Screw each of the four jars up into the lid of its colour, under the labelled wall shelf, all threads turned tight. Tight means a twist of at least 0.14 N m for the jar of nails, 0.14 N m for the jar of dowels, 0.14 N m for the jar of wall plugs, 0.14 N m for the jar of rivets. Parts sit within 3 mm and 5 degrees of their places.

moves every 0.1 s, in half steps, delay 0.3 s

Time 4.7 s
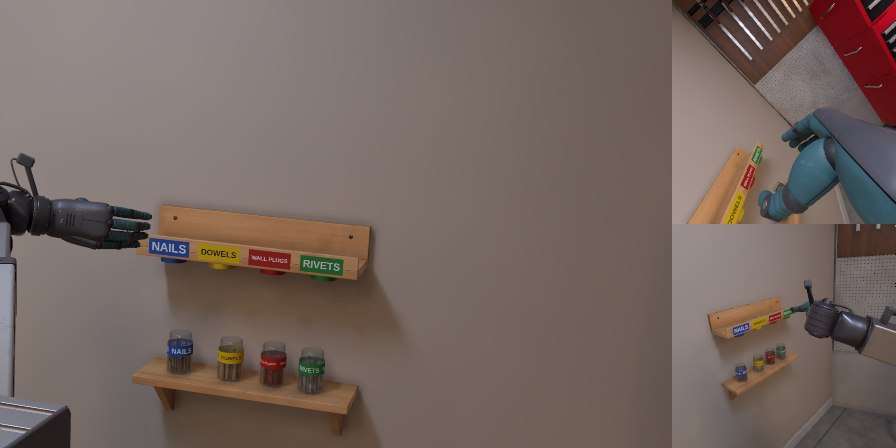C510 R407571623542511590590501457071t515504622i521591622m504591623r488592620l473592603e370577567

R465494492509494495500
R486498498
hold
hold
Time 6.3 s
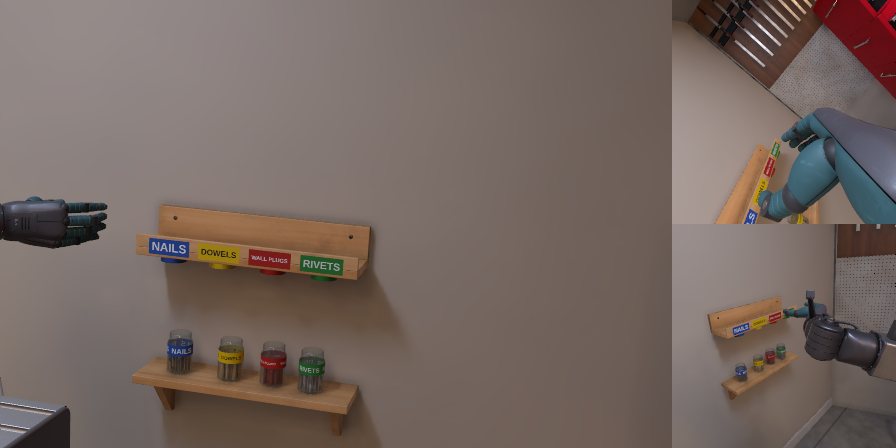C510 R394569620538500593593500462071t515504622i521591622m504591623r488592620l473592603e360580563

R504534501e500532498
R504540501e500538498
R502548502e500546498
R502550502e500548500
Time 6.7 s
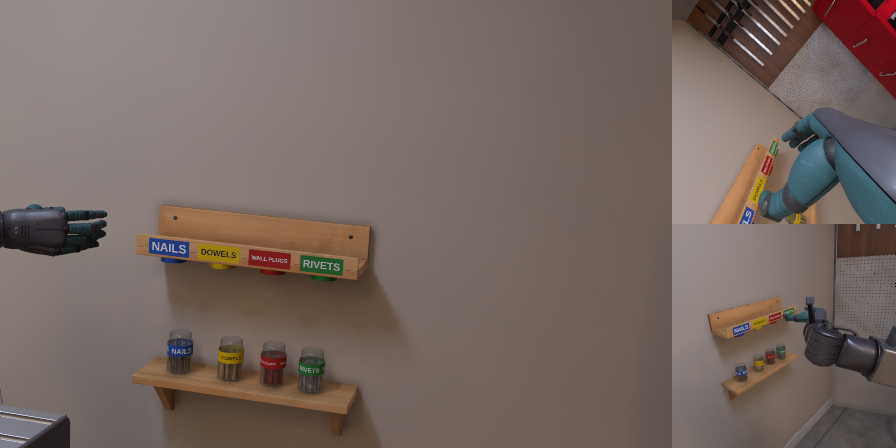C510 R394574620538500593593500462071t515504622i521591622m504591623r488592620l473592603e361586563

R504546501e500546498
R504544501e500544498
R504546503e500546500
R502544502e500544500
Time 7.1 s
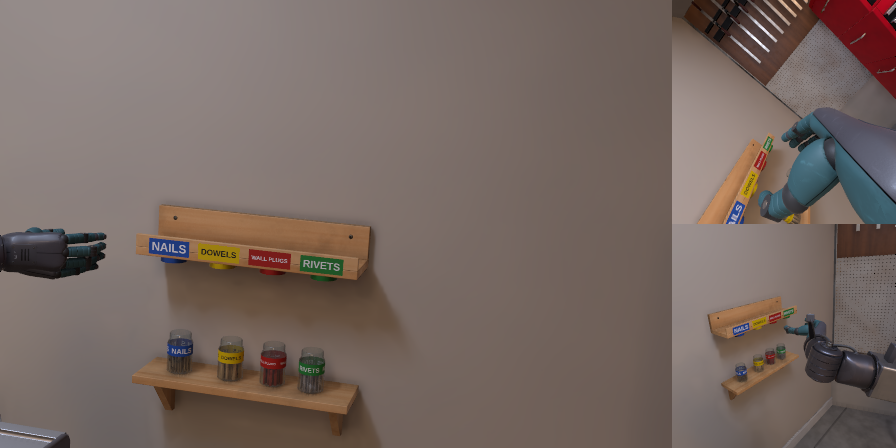C510 R394584620538500593593500462071t515504622i521591622m504591623r488592620l473592603e361596563

R502546502e500546500
R502546500e500546500
R504544501e500544498
R504540503e500542500
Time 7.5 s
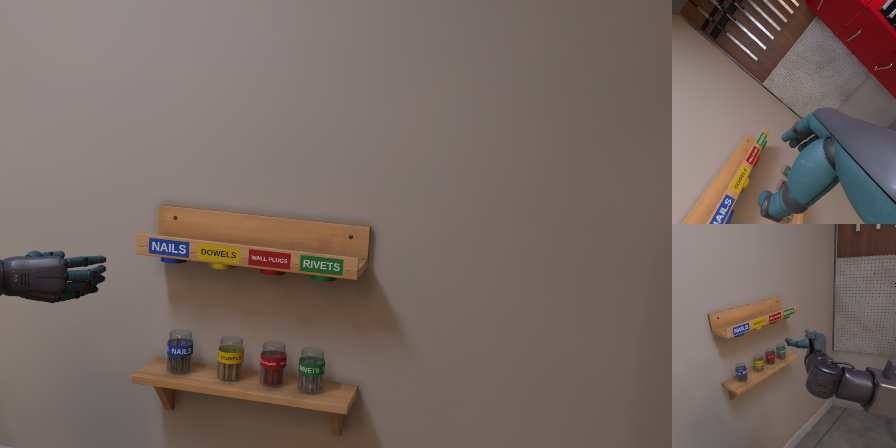C510 R394594620538500593593500462071t515504622i521591622m504591623r488592620l473592603e360606563

R504544503e500544500
R502546502e500546500
R502548500e500548498
R502548500e500548498
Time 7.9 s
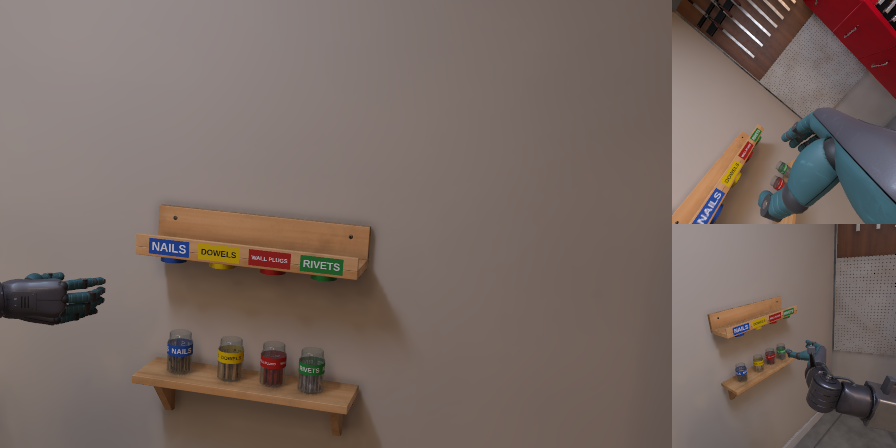C510 R394604620538500593593500462071t515504622i521591622m504591623r488592620l473592603e361616563

R504546501e502546500
R504542503e500542500
R502542502e500542500
R502544502e500544500
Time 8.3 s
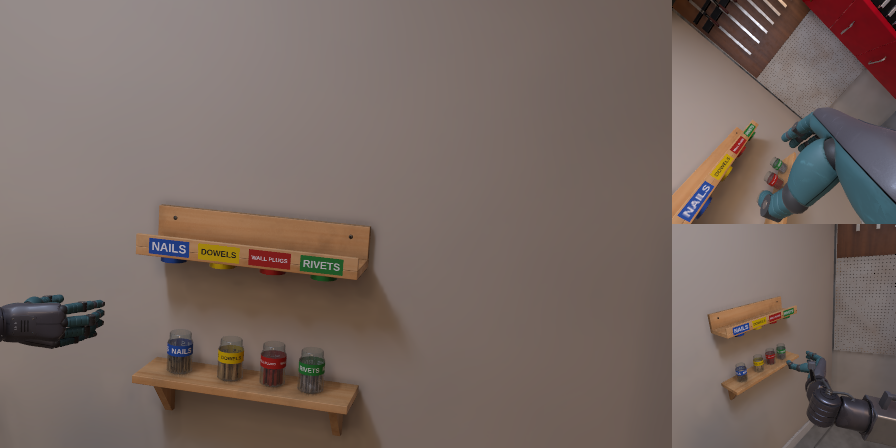C510 R394614620538500593593500462071t515504622i521591622m504591623r488592620l473592603e361626563

R502546500e500546500
R504546501e500546498
R504542503e500542500
R502544502e500544500
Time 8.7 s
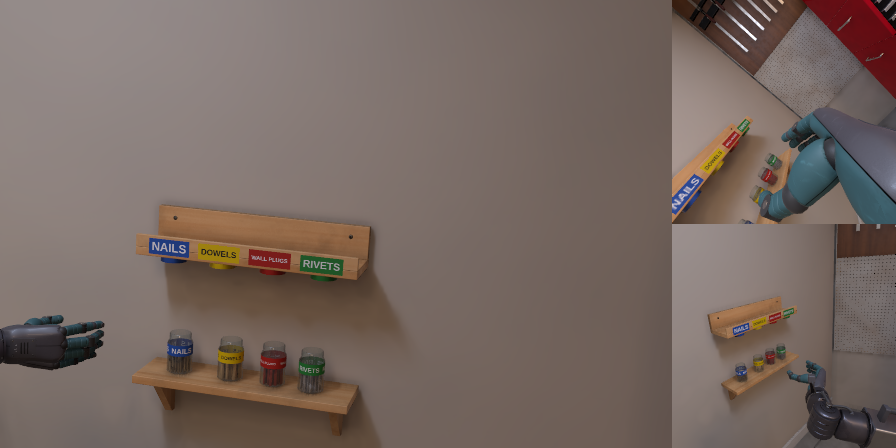C510 R394624620538500593593500462071t515504622i521591622m504591623r488592620l473592603e360636563

R502544500e500544500
R502542500e500542498
R504542503e500542500
R502544502e500544500
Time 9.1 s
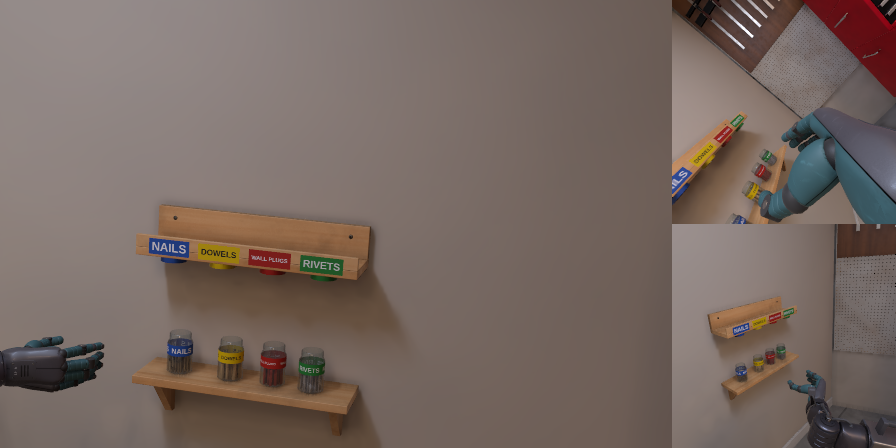C510 R394633620538500593593500462071t515504622i521591622m504591623r488592620l473592603e360645563

R502546500e500546500
R502542500e500542498
R504536503e500538500
R504532503e500534500
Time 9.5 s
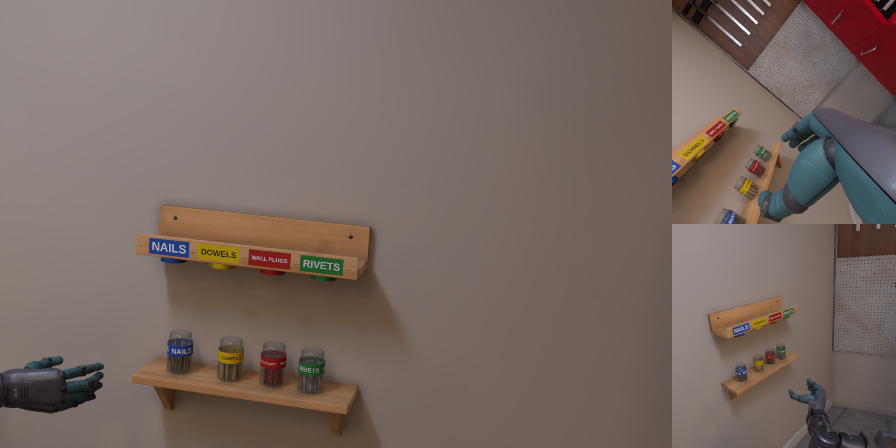C510 R394643620538500593593500462071t515504622i521591622m504591623r488592620l473592603e360655563

R502524500
R502516500e500516500
Re500508500
hold
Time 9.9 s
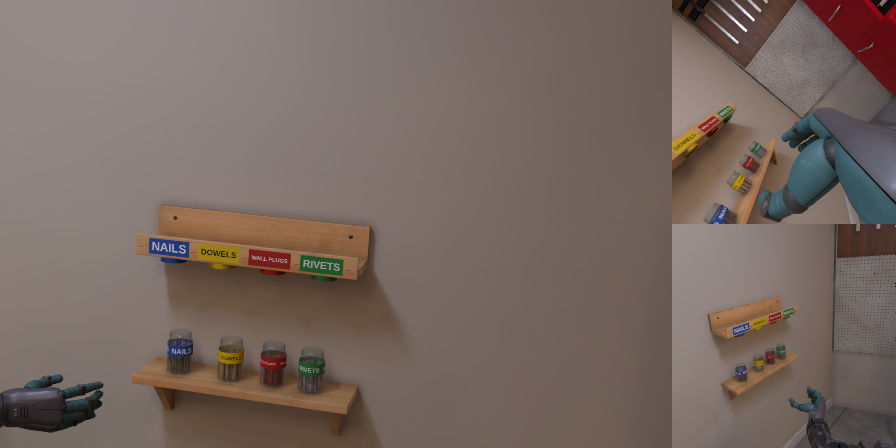C510 R394650620538500593593500462071t515504622i521591622m504591623r488592620l473592603e360662563

R502502502
hold
hold
hold
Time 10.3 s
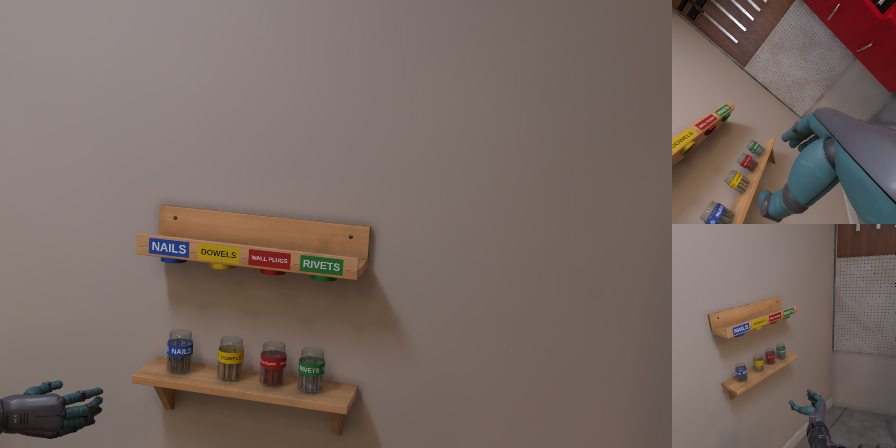C510 R394651620538500593593500462071t515504622i521591622m504591623r488592620l473592603e360663563

B504500500
B514499500
B527498500
B539498500
B548497499
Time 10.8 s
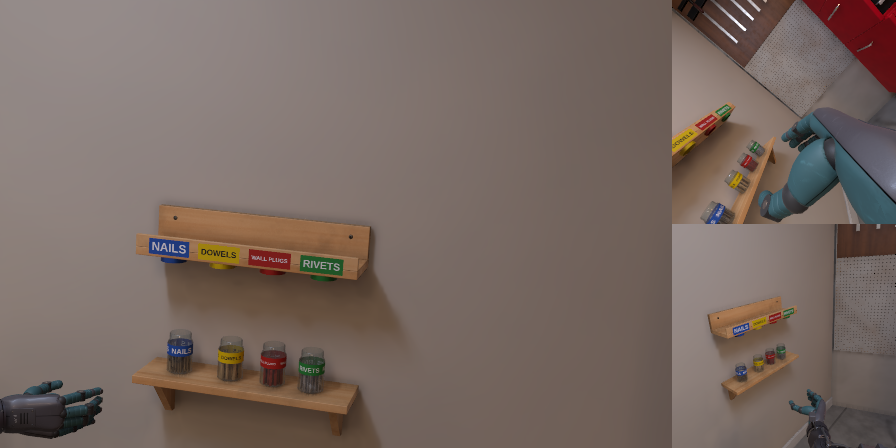C510 R394651621538500593593500462071t515504622i521591622m504591623r488592620l473592603e361663566

B556496499
B561496500
B564496500
B563496499
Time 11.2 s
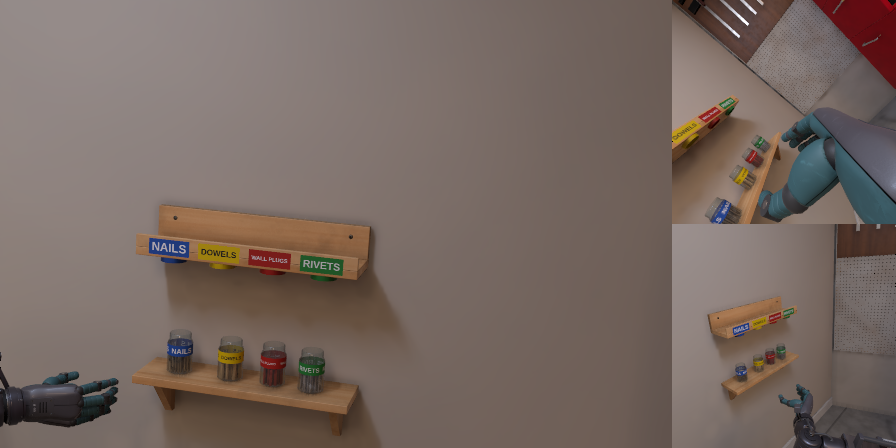C510 R399652639538500593593500462071t515504622i521591622m504591623r488592620l473592603e367663585

B559497499
B554497499
B546497500
B536498500
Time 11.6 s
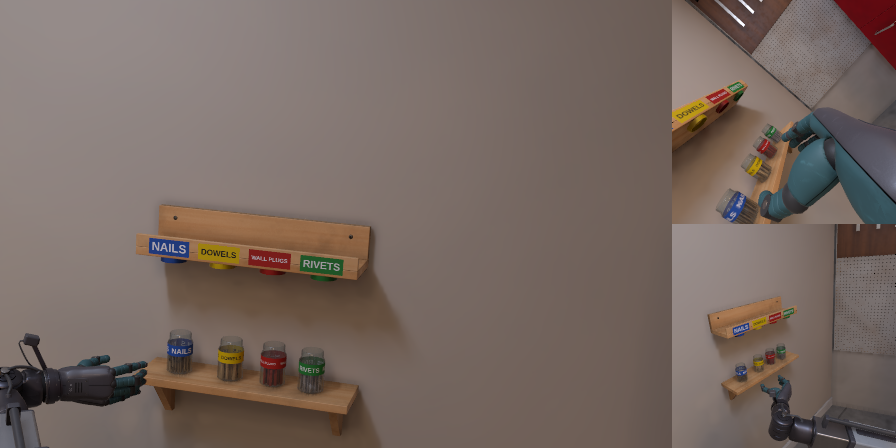C510 R407652665538500592592500462071t515504622i521591622m504591623r488592620l473592603e374663611

B525499500
B512499500
hold
hold
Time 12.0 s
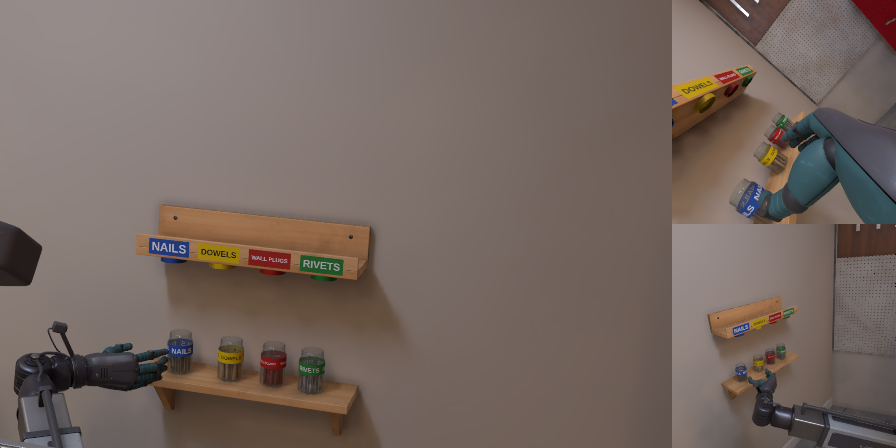C510 R412652683538500592592500462071t515504622i521591622m504591623r488592620l473592603e379663627

hold
hold
hold
hold
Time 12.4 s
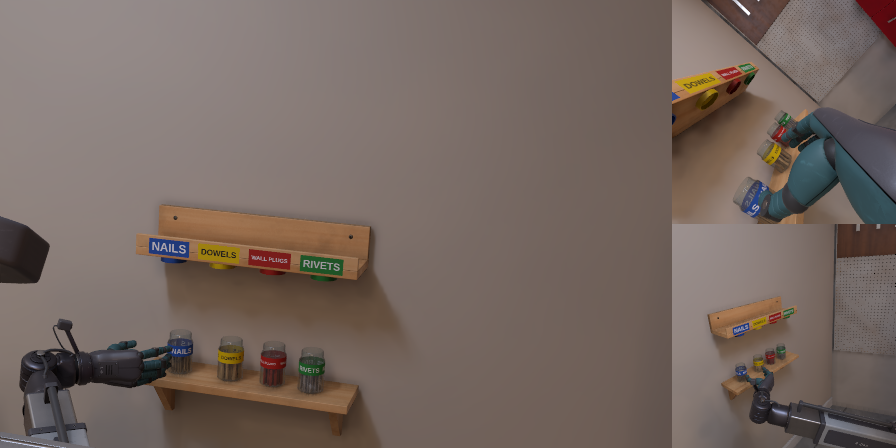C510 R413652684538500592592500462071t515504622i521591622m504591623r488592620l473592603e379663627

R506506513
R511512530
R517518549500502500500
R519524560500504500500
R519524560
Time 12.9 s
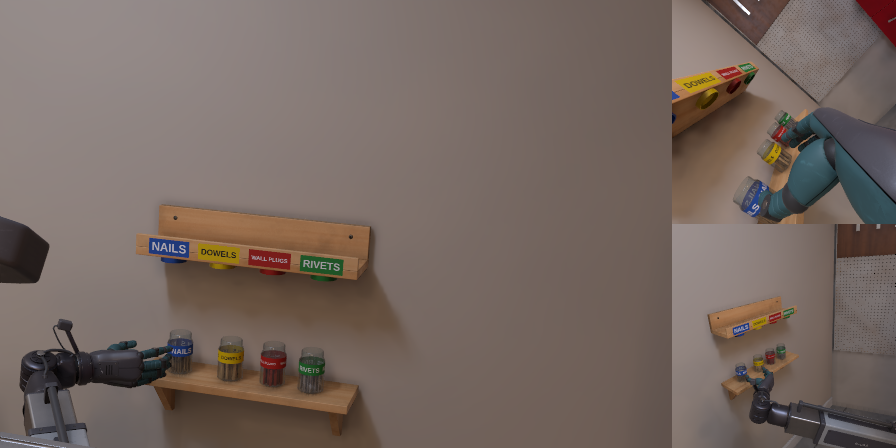C510 R413652686538500593593500462071t515504622i521591622m504591623r488592620l473592603e380664630

R518520551500502502500
R514514539
R510512528
R506506515
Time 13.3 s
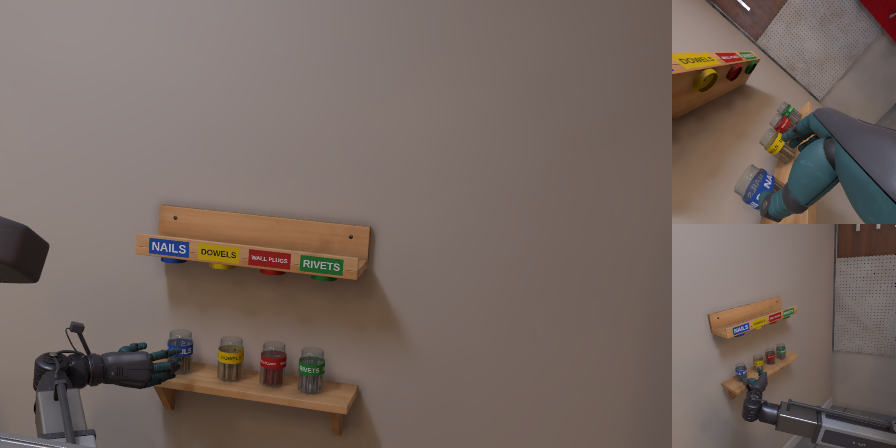C510 R417657697540500592592500460071t515504622i521591622m504591623r488592620l473592603e381667642

R503502505500500500500
hold
hold
hold
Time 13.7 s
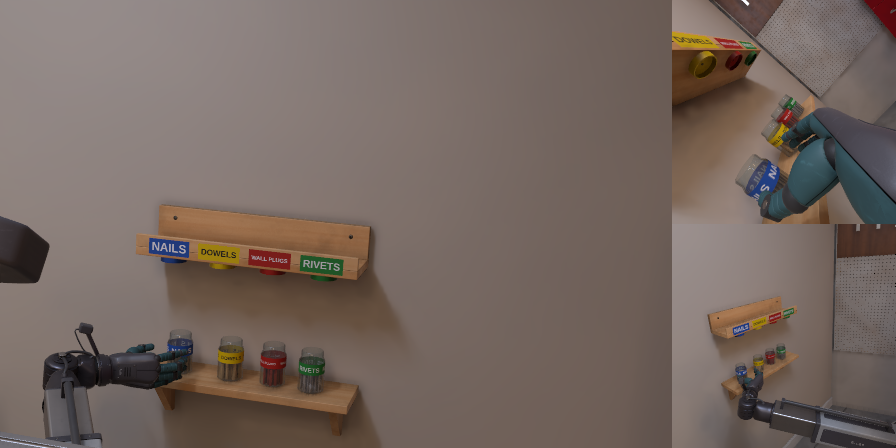C510 R418659702540500591591500460071t515504622i521591622m504591623r488592620l473592603e382668646

hold
R500498500
hold
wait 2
R508500513
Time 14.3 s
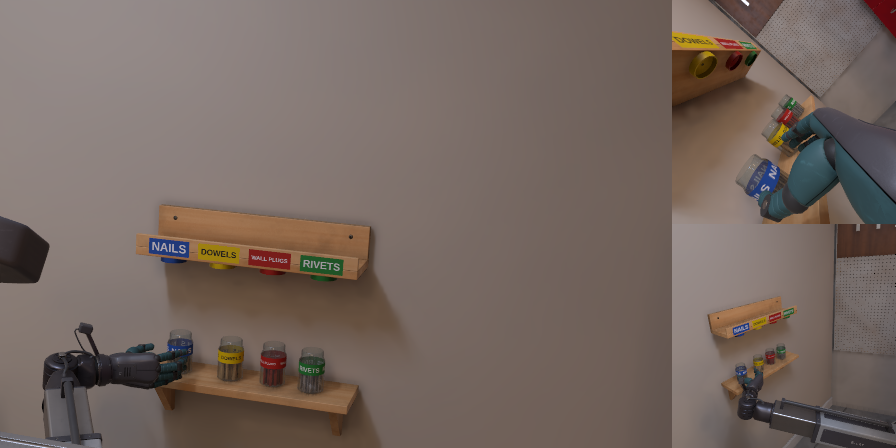C510 R418659702540500591591500460071t515504622i521591622m504591623r488592620l473592603e382668645

R514500528
R520504542
R523506548
R523504546
R517502535t500501500i500498500m500498500r500499500l500499501
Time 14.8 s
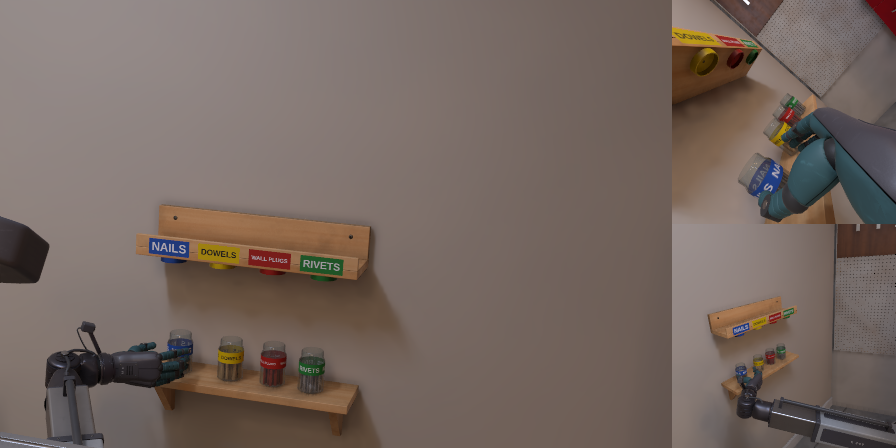C510 R420659706540500591591500460071t515504622i521591622m504591623r488592620l473592603e383668650

R512502524t500505500i500495501m500495500r500496500l500496502
R510502516t500508500i500492500m500492500r500492500l500493502
R507500509t500511500i500490500m500490500r500490500l500491503
R504500503t500507500i500489500m500489500r500489500l500491502
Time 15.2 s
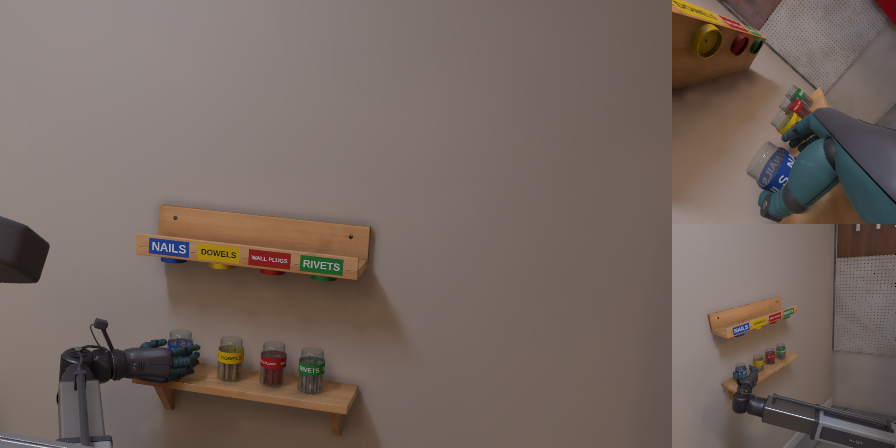C510 R423660715541500591591500459070t515505622i521590623m504590623r488592620l473591603e386668658

Rt500495500i500489500m500489500r500489500l500493502
Rt500497500i500498500m500500499r500493500l500494501
Rt501508499i500497500m500501499r500497500
Rt501520498i500498500m500499499
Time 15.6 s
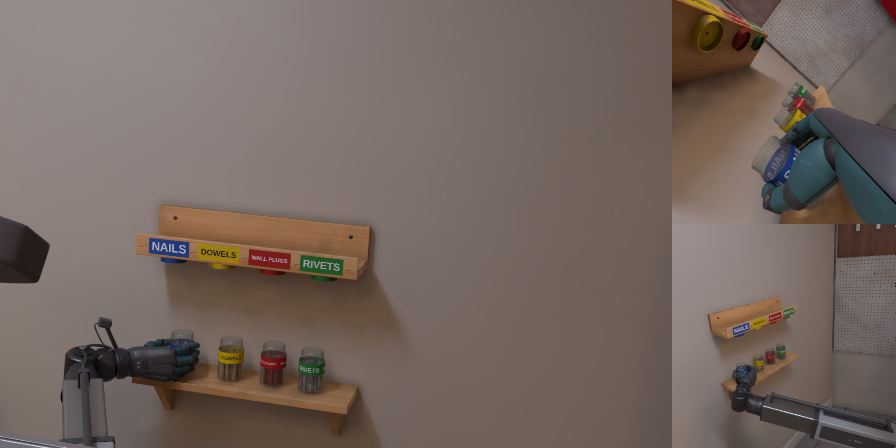C510 R424660716540500591591500460052t515512622i521579623m504579623r488580620l472581606e387669659

Rt501519497i500492499r500496499
Ri500485498m500493499
R502498500t499518497i500483498m500491499l500497501
R500484500500502500500l500496501
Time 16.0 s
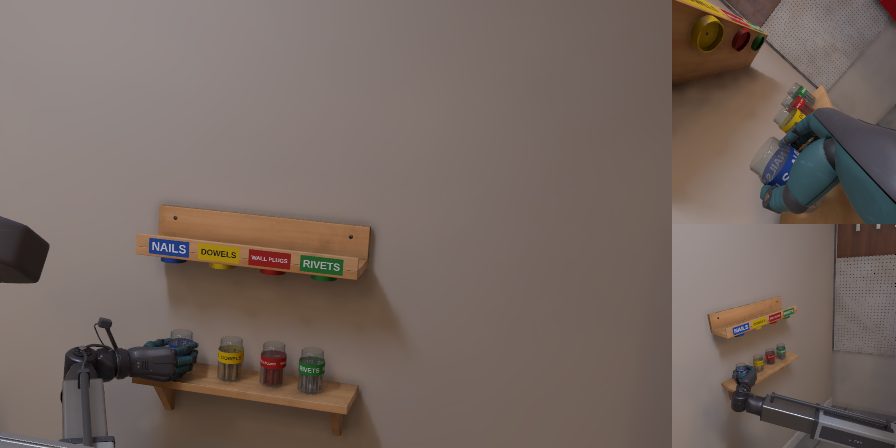C510 R424660716540500591591500460051t516513622i521579623m504579622r487578620l472576607e387669659

R499466496500506500500t498519496
R496448489500514500500i500486498m500494499
R490434484500522500500t499521495l500501500
R489432482500528500500
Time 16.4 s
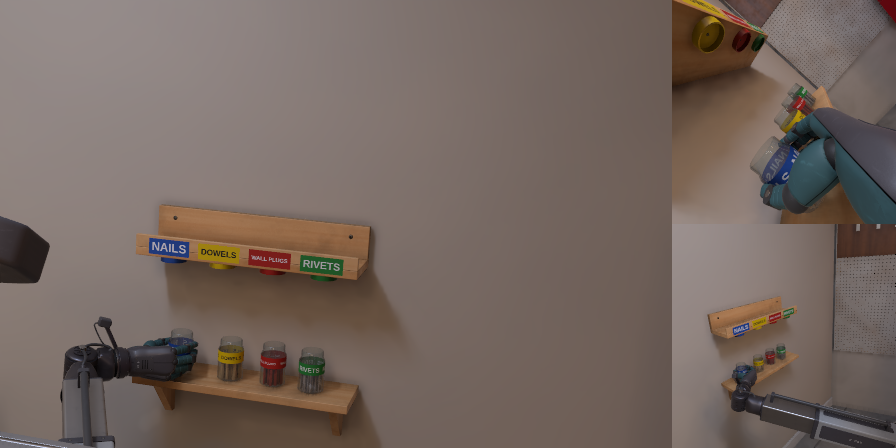C510 R424658716542500591591500458050t516512623i521576623m504577623r487576619l472574608e386666659

R487434480500530500500
R489442482500526500500
R492450485502522500500
R496462489502518500500
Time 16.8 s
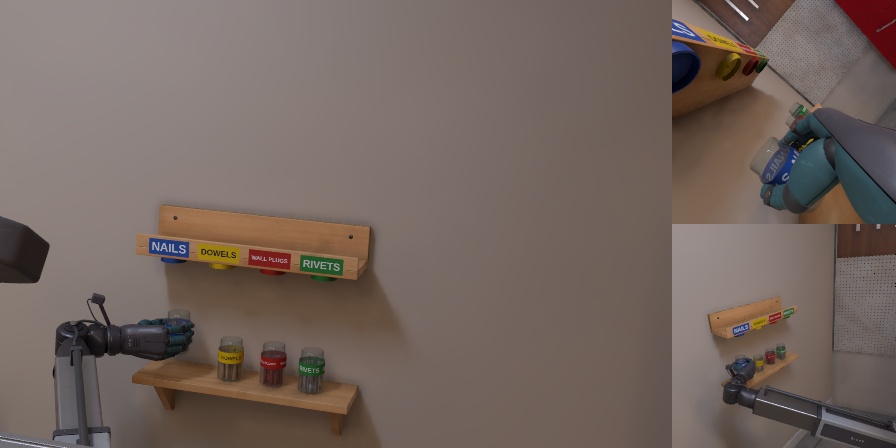C510 R422644712556500583583500444049t516512623i521577623m504577623r487576619l472574608e379653665

R497472493500512500500
R498484498500506500500
Rt498520496
hold
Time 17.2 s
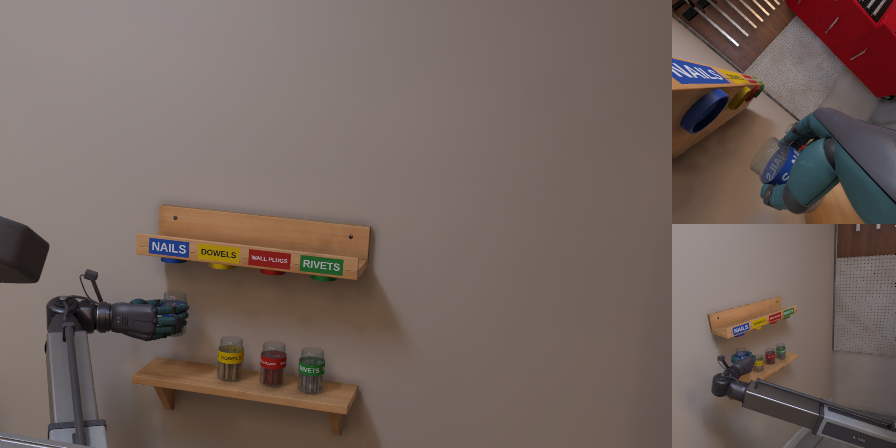C510 R420635708568500573573500432049t516512623i521577623m504577623r487576619l472575608e375645669

hold
hold
R502484500500500498500
R500468500
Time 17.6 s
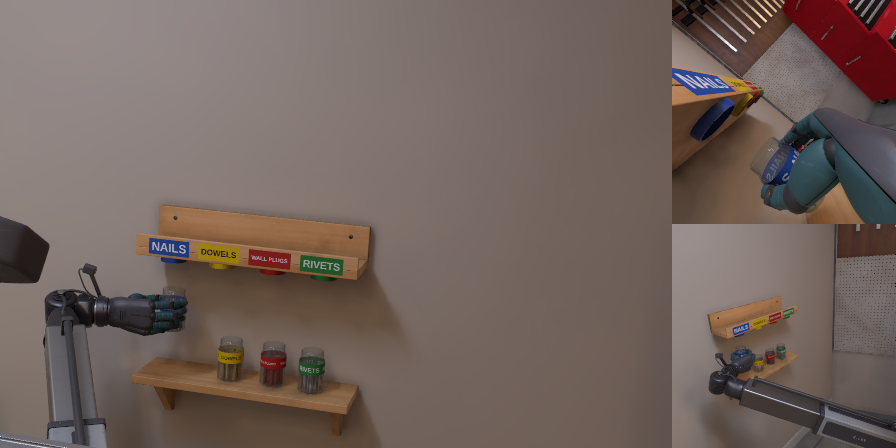C510 R420633708569500572572500431050t515512623i521576623m504577623r487576620l472575608e374645669

R500456502
R500450502
R502454500
R502462500
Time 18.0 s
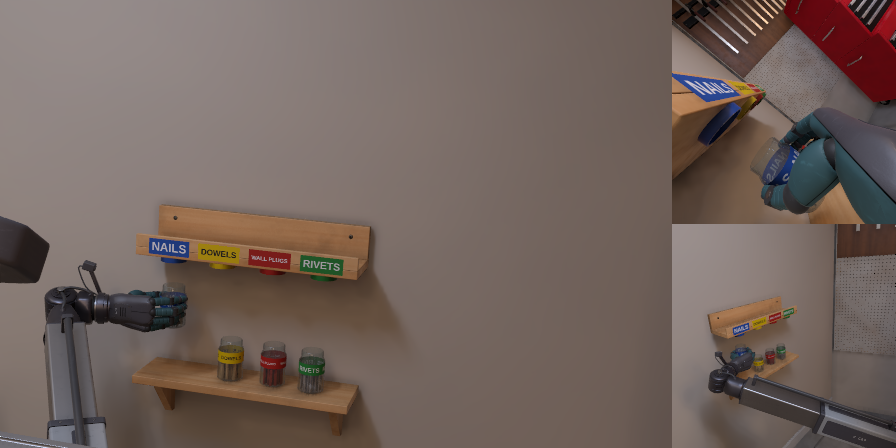C510 R420629708569500572572500431050t515512623i521576623m504577623r487576620l472575608e374640670

R502472500
R502480500
R502486500
R502490500
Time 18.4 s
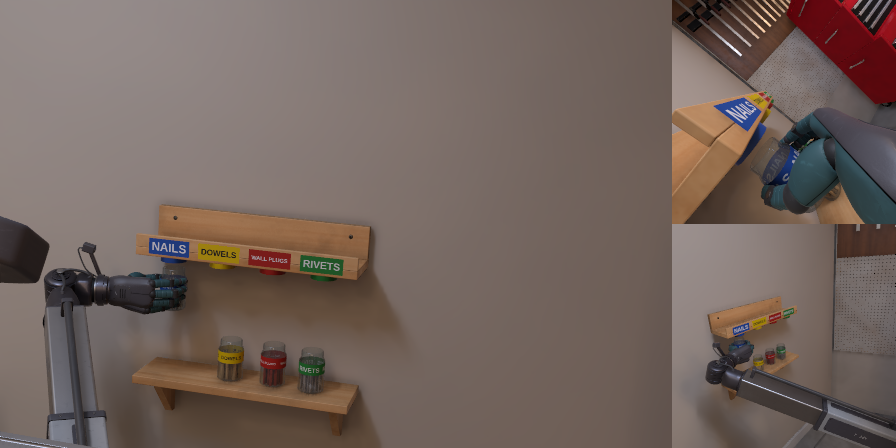C510 R420620708569500572572500431050t515512623i521576623m504577623r487576620l472575608e374633670

R502492500
hold
R504498503498500500500
R504498501500498500500
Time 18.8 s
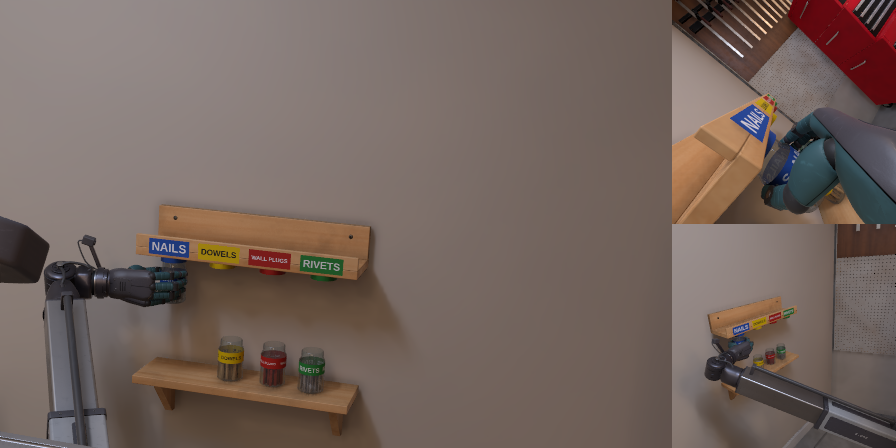C510 R419617708569500572572500431050t515512623i521576623m504577623r487576620l472575608e374631670

R504498501500488500500
R506498499500474500500
R511500498500458500500t501520495i499486498m501493498l500499500
R513500496500448500500
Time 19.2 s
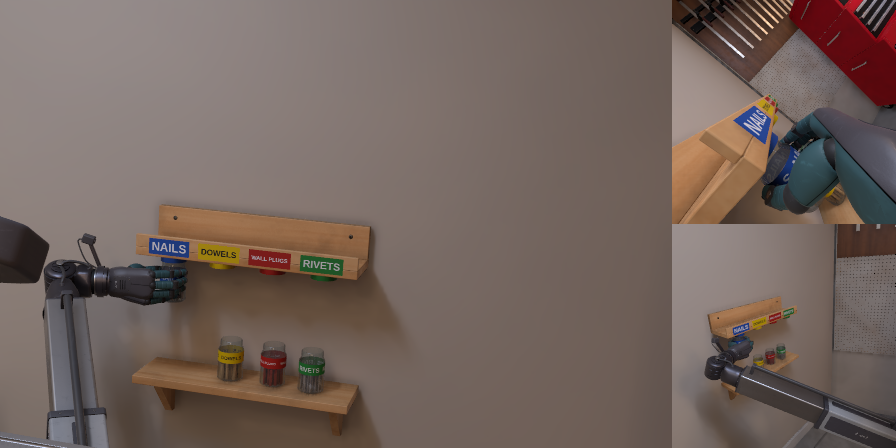C510 R419617708568500573573500432050t514512623i521576623m504577623r487577620l472575608e374631668

R515500496500442500500
R516502499500438500500l500497500
R516502499500436500500
R516502501500436500500
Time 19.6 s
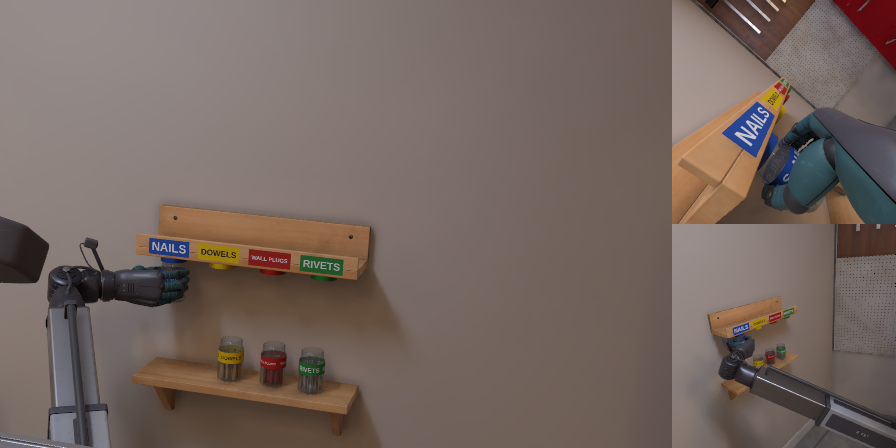C510 R420617708541500591591499459049t514512623i520576623m504577623r487577620l472575608e384632651

R516504501500436500500
R516504502498436500500
R516504502498436502500
R515504504498438502500
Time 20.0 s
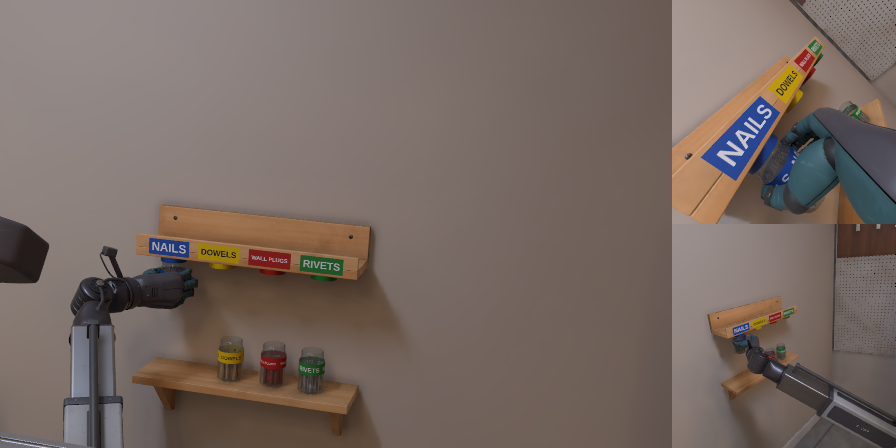C510 R420617709495500600600499505049t515512623i520576623m504576622r487576619l472574608e404634635

R515506504500442502500
R515506504500444500500
R515506506498444500500
R515506506498442502500
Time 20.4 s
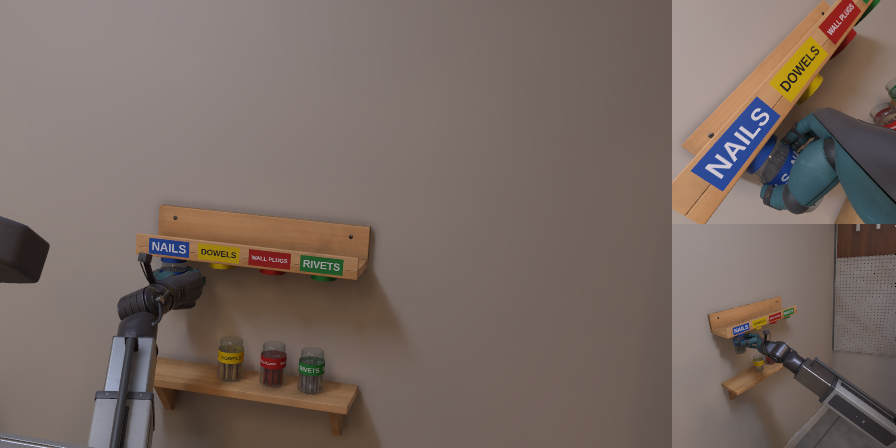C510 R421617709450500587587499550050t516512623i521576623m505577622r488576619l472574608e425634631

R513506508498438502500
R513506508498440500500
R513506508500446500500
R511504506500456500500
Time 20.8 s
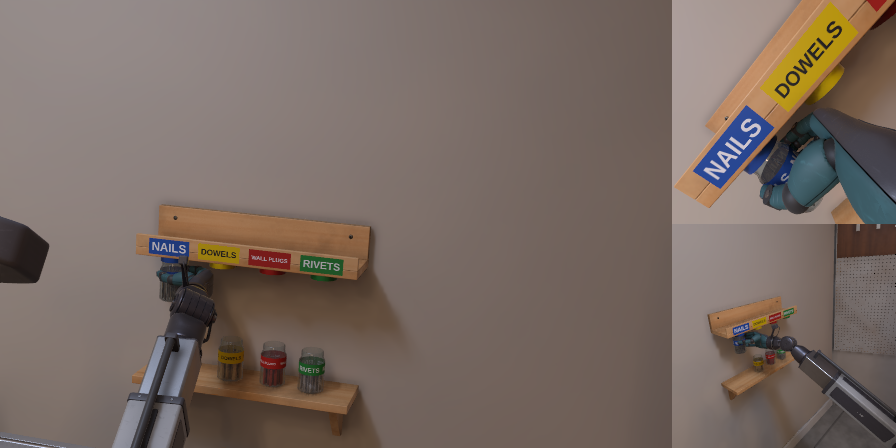C510 R421617710420500559559499580050t517512623i521576623m505577622r488576619l472574607e445634638

R512504504498470500500t497521495r501496500
hold
hold
hold
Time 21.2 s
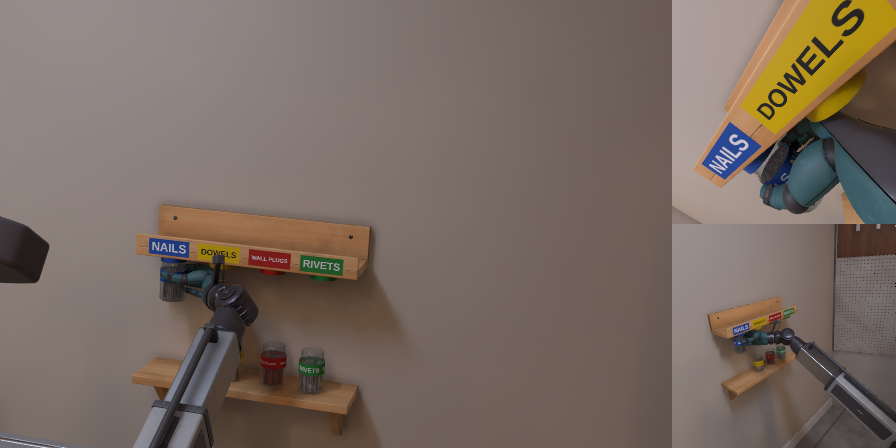C510 R420617710404499528528498596050t517512623i521576623m505577622r488576619l472574608e457633649

R506504499498498500500t498511498i500493499m500497499r500497500l500499500
R504502501498496500500t501500500i500499500m500499500r499500500l500499500
Rt500499500i500501500m500501500r500501500l500501500
R504502501498502500500t500499500
R504504501498518500500t500499500i500501500m500501500r500501500l500501500
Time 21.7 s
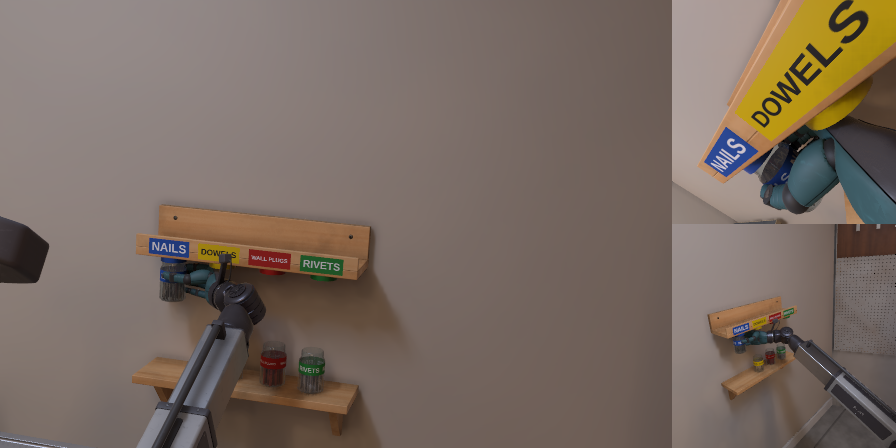C510 R420617710403500524524499597050t516512623i521577623m505578623r488577620l472574607e458633650

R502506498498536500500m500501500r500501500l500502500
R499508496498554500500t499496499i500505500m500505500r500505500l500505499
R497506493498566500500t498494499i500509500m500509500r500510500l500510498
R495502491500568500500t497496498l500510498
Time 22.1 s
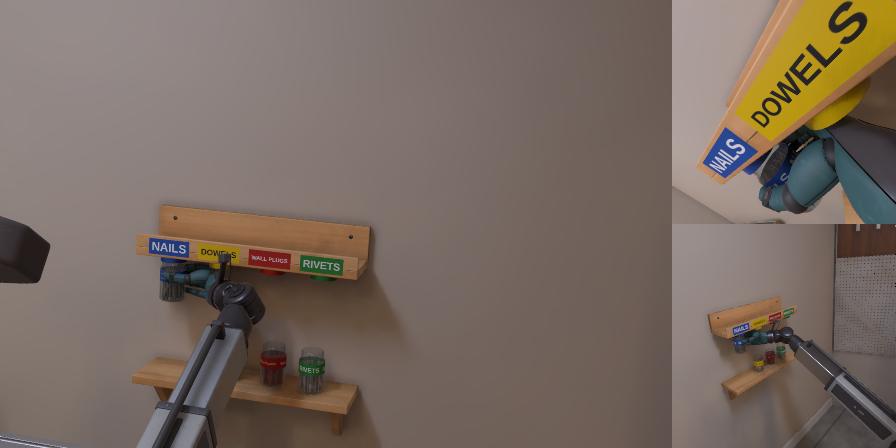C510 R421617710405500532532499595055t517509623i521578623m505579623r488578620l472575607e453633645

R495500491500562500500t498499499i500505500r500506499l500510497
R493500493500556500500t499503500m499502500l500505498
R493500495500556500500
R494500497502558502500
